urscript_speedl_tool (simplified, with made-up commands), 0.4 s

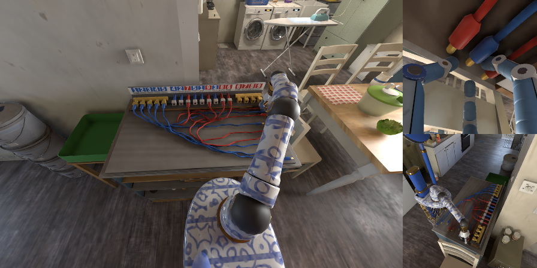R 443 615 667, 22 97 12, -20 -8 98, 36, tips 0 -26 147, 22 13 146, -22 13 146. Base. Head -4 53. Camera 651, 0 80 60, 100 0 0

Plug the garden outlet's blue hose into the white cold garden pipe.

speedl(in_tool([0.066, 0.014, -0.013, 0.00, 0.00, 0.00]), a=5)
rq_move(191)
set_thumb([0.000, 0.000, 0.000])
set_index([0.000, 0.000, 0.000])
set_middle([0.000, 0.000, 0.000])
set_base([0.000, 0.000, 0.000])
set_head([0.00, 0.00])
